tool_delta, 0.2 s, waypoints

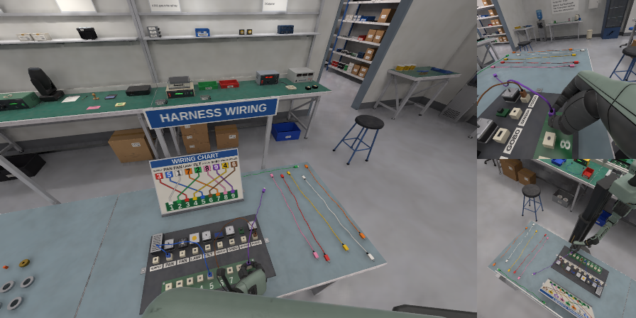R 46 803 225, -10 76 64, 99 1 14, 3, tips 18 40 149, 22 70 150, 9 54 76, -13 51 68. Base. Head -85 42. Camera 1661, 0 67 74, 100 0 0

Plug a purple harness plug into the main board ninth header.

R499502503500500500497t502511497i502489496m500499501r500499500 B501500500 E501500
